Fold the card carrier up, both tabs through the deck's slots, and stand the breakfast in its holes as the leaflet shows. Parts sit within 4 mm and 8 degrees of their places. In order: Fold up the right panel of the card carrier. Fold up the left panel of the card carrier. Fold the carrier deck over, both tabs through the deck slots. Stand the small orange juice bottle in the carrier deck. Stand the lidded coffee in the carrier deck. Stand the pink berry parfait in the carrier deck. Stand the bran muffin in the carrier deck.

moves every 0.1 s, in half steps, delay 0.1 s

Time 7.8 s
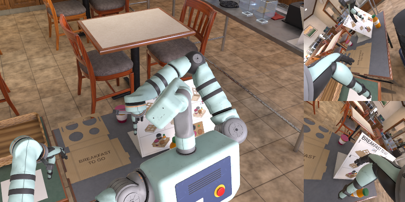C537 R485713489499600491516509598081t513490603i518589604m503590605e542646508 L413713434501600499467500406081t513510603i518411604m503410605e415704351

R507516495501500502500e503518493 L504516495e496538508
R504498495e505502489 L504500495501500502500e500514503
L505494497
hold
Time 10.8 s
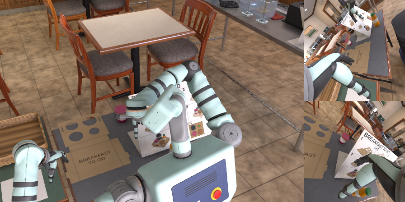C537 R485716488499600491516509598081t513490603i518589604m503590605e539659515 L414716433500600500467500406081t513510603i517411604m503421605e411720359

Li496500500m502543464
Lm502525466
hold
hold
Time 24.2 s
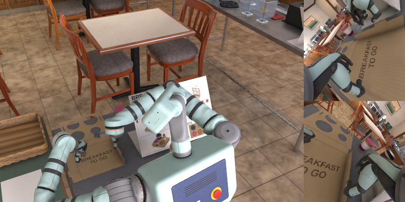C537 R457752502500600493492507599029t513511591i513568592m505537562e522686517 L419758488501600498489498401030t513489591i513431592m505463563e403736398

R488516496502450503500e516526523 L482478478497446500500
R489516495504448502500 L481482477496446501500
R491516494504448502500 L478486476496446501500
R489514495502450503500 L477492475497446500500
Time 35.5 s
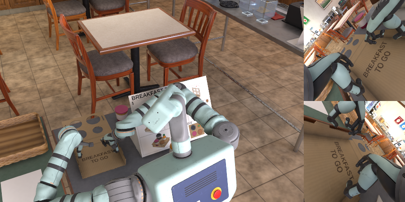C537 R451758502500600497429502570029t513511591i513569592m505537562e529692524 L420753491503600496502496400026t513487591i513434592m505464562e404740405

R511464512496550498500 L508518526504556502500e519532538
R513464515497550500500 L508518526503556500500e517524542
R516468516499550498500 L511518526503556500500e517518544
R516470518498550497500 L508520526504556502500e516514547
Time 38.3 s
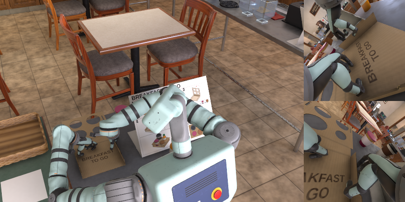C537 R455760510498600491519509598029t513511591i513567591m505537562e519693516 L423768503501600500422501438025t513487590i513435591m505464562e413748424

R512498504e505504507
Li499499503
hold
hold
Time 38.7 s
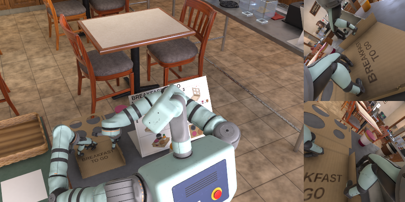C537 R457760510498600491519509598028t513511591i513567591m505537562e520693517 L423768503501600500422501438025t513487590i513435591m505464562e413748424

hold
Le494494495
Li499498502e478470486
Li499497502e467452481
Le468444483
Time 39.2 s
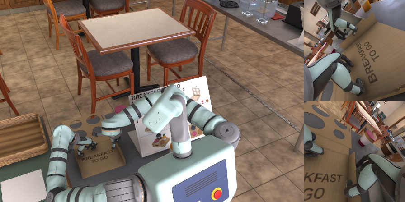C537 R457760510498600491519509598028t513511591i513567591m505537562e520693517 L423768503501600501422501438025t513487591i513436591m505464562e408742421

Le472442488
Le477440492
Li499497503e482446496
hold
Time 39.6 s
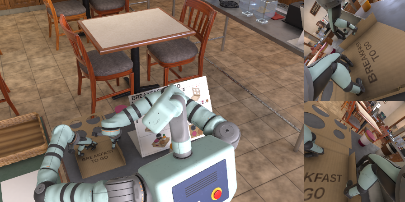C537 R457760510498600491519509598028t513511591i513567591m505537562e520693517 L423768503501600500422501438025t513487590i513435591m505464562e402728419

Li499496503
L500512497
hold
hold
R507478503 L500488500500494500500
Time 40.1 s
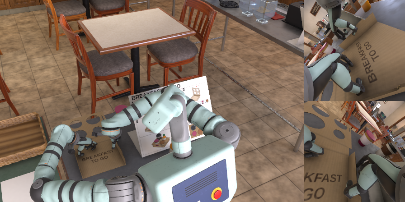C537 R457760510498600491519509598028t513511591i513567591m505537562e520693517 L423768503501600501422501437025t513486590i513435591m505464562e402727418

R510458503500498500500 L496464505502488499500t501500501i499496503
R509444499500486500500 L491442519507474500500i500499500
R506440491500472500500 L486436529509460499500t499501499i501502498
R504448475501460502500 L478450542509452499500
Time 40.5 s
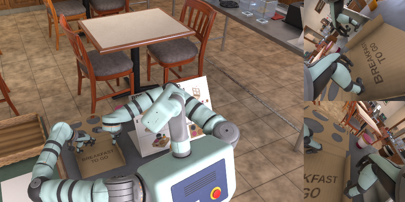C537 R458751510499600491512509599028t513511591i513567591m505537562e523685518 L421760507501600504432504427026t514486591i513432593m505464562e401722417

R503464459501450502500 L470468555510450497500i500502498
R501486450500446500500 L466484566512452499500i500501499
R501504446500446500500e506512508 L464494567512450499500e509498533
R502514444501446502500e501520509 L466498566512450499500
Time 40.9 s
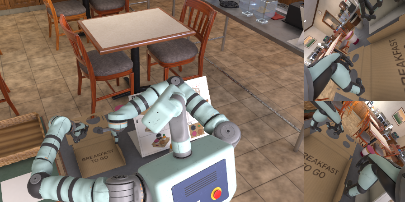C537 R458746501501600492474508596028t513511591i513567591m505537562e526682519 L413754519500599511463511408025t514487590i513434591m505464562e402720422

R504518443501446502500e501520509 L467498568514450500500
R504518443500446500500e501520509 L466500566514450500500
R503518442500446500500e497526507 L466502566512450499500
R503516442500446500500 L467500568512452499500
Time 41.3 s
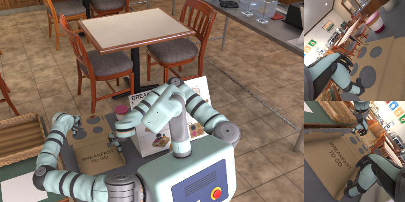C537 R458750489504600495437506577028t513511591i513567591m505537562e526686521 L405754534496598519500519402026t514487590i513434591m505464562e405721431

R503514442500446500500 L467498568513450501500
R503512442500446503500 L467492565513450501500
R503508442500448503500 L469488564510454500500
R502504444500460500500 L472488557507468503500
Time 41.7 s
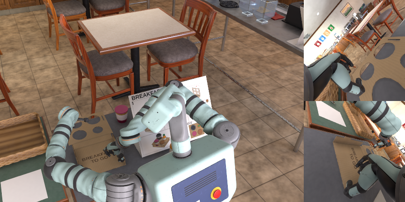C537 R458753476505600498411505545028t513511591i513567591m505537562e525689521 L396753549490596524535526410026t514487590i513434591m505464562e413722445

R503500452500474500500 L480488544504484502500
R504498470498488501500 L491492521504492502500
L499496506
R502498499
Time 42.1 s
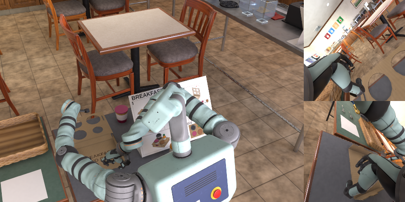C537 R459754468505600499405505529028t513511591i513567591m505537562e523689519 L392752557487596526545529416026t514487590i513434591m505464562e418720452

R502498499500500500500
hold
hold
hold
R502496499 L504496495
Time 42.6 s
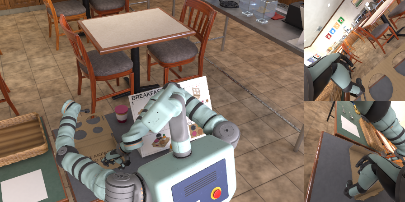C537 R459754468505600499405505529028t513511591i513567591m505537562e523689519 L392752557486596526545530416026t514487590i513434591m505464562e418720452

hold
hold
hold
B502500496
B508498484
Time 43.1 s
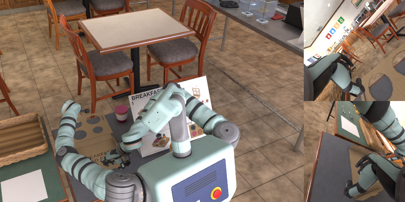C537 R459754468505600499405505530028t513511591i513567591m505537562e523689519 L392752557486596526545530416026t514487590i513434591m505464562e418720453

R504498502 B513496473
L503502505 B513496472
B508498483
L503492493500500500500
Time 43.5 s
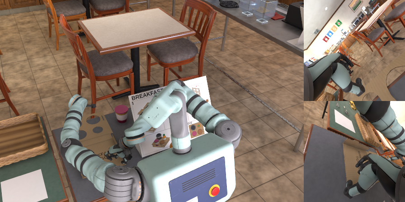C537 R462754479505600498407505536028t513511591i513567591m505537562e530689525 L402753573488596526539529413026t514487590i513434591m505464562e420721466

hold
hold
hold
hold
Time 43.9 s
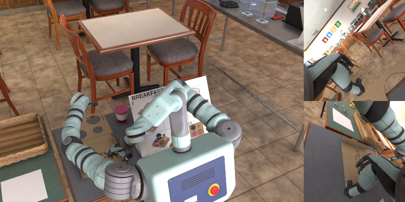C537 R462754478505600499407505536028t513511591i513567591m505537562e530689525 L402752572488596527539529413026t514487590i513434591m505464562e420720466

L503498500
hold
hold
hold
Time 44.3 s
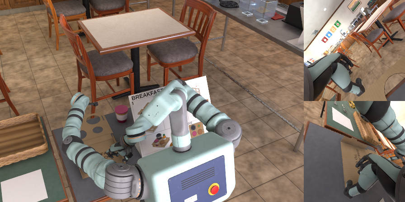C537 R462754479505600498407505537028t513511591i513567591m505537562e530689525 L402752573488596527539529413026t514487590i513434591m505464562e420720466

R500474497500506500500t500499500i500502500 L503484498
R497458495500514500500t500498500 L503474498
R489492491500518500500
R482536486500520500500 L505498497
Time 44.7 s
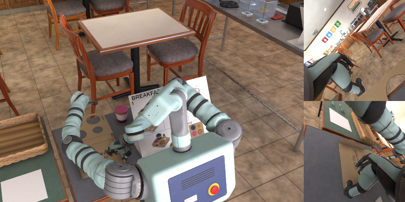C537 R461749478505600498410505543030t513510591i513569591m505537562e527686522 L402749573488596527539529413026t514487590i513434591m505464562e420719466

R485558486500522500500 L504530499
R491562491501522502500 L504554499
R498554497501516502500 L505556497
R502540499500510500500 L505548497
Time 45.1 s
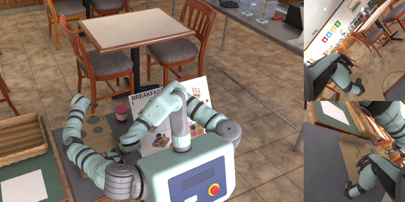C537 R458762476505600497418505557031t513509591i513569591m505537562e520693517 L402758573489596527539529413026t514487590i513434591m505464562e421724466

R503528498 L505536497
R503518498 L505522497
R502508499 L505510497
Ri500501501
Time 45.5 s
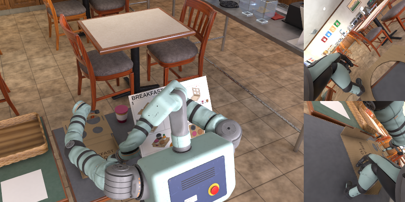C537 R458768475504600497420505559031t513509591i513569590m505537562e519696516 L403765573488596527539529413026t514487590i513434591m505464562e422727466

Ri500501502
Ri500502502 L502496499
Ri499502503
hold
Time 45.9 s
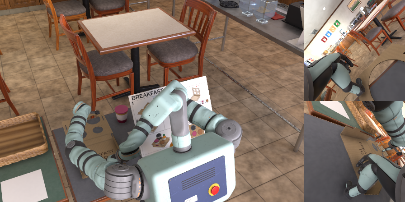C537 R458768475504600497420505559031t513509591i513568590m505537562e519696516 L403765573488596527539529413026t514487590i513434591m505464562e422727466

Ri499503503 Lt512494503i500493503m500500505
Lt532477501i501475505m498491526
Lt542459492i503459500m497455543
Ri499504503 Lt533446478i507458491m498418525
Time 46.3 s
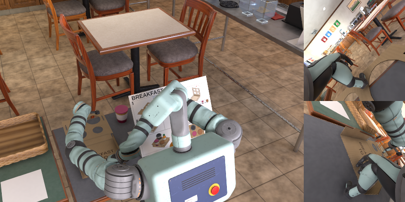C537 R458768475504600497420505559031t513509591i513568591m505537562e519696516 L403765573488596527539529413023t534477594i513419596m505462578e422727466

Lt508445470i507470486m500416498
Lt492460475i506487491
Lt488478486i504494494m501484489
Ri499504503 Lt493491494i502504503m500502500
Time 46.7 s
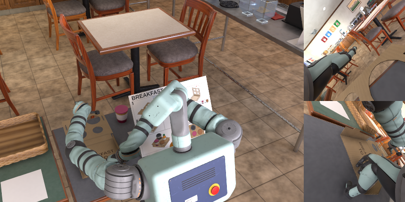C537 R458767475504600497420504559031t513509591i513569591m505537562e519696516 L403765573488596527539529413025t552416563i521383584m503374589e422727466

Ri499505503 Lt498500501i499523511m500518510
Lt501503504i498540508m500537510
Lt503504504i498540501m501545502
R503506500i499505502 Lt504505504i499529494m501537495
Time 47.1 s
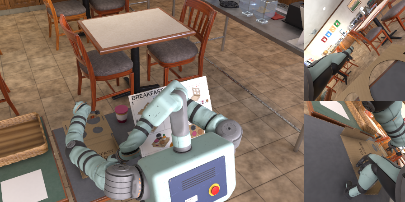C537 R458767475503600497420504559031t513509591i513569591m505537562e519696516 L403765573488596527539529413000t551416565i520419593m504410600e422727466

R503506500499500498500
Ri499506502
hold
L502500499i499507497m500508496
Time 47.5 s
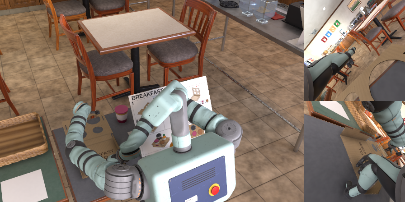C537 R458767475503600498420504559031t513509591i513569591m505537562e519696517 L403765573488596527539529413000t554420567i520433588m504429594e422727466

L502520499500502500500i499511494m500512493
L502540496i499510494m500511493
Ri499506502 L505548494i500503498m500503498
L506546488501500502500t499499500i500503498m500503498
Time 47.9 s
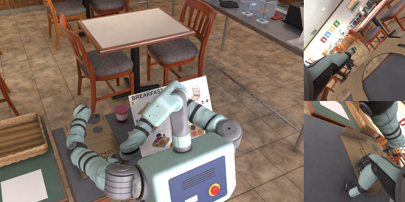C537 R458767475503600498420504559031t513509591i513569591m505537562e519696517 L403773572489596527538529412000t554420567i519443583m504440587e424730466

L511524475t500500499i500501499
L516494464500500500500t500500499
L514466471499500498500t501500500e471488476
Re502518506 L507448485496500498500
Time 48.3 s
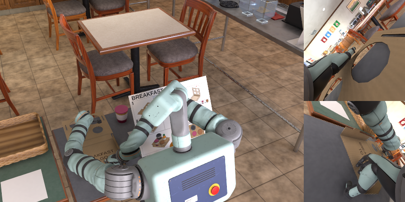C537 R458767475503600498420504559031t513509591i513569591m505537562e519696517 L405774567488596527538530412000t554419567i519444582m504442586e418733460

L504438492
L506436491496500498500t499500500
Ri499506502 L506432488496500498500i500501499
Ri499507502 L508434484494502499500
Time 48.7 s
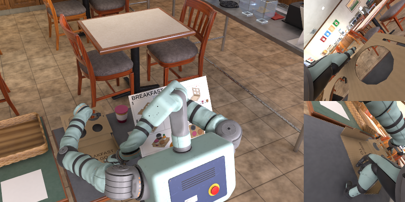C537 R458767475503600497420504559031t513509591i513569591m505537562e519697517 L406760565489596524539526412000t554419567i519444582m504442586e415726459

L511426477493502497500
L515418470493500497500i501501500
L518416460493500497500
L521420453493500497500
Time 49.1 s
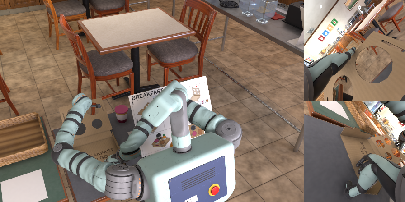C537 R458767475503600497420504559032t513509591i513570591m505537562e519697517 L409744558491598520538522410000t554419567i519444581m504442586e410719456

L523426447493500497500e480458475
L526430440493500497500
L530436435492502496500
L530444432490506497500
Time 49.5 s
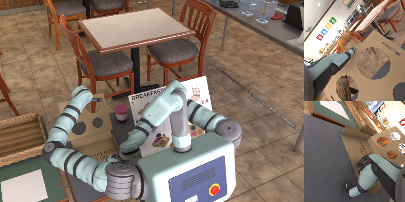C537 R458767475503600497420504559032t513509591i513570591m505537562e519697517 L415729545493598516538518409000t554419566i520444582m504442586e405710448

L530452428488512496500t500501501i499502498
Ri499505503 L529458423487518495500
L529462420487520495500t500501501
L531468419485522496500
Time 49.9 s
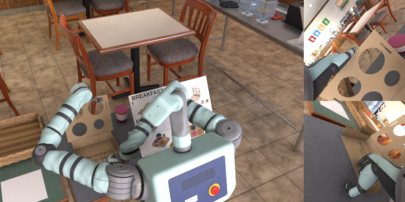C537 R458767475503600497420504559032t513509591i513570591m505537562e519697517 L422720528497600509528510404000t554420567i519445581m504442586e401703438

L532478416486522498500
L533488415486522498500
L532496414488524496500t500499500
Ri500504502 L530504415488528496500i500499500
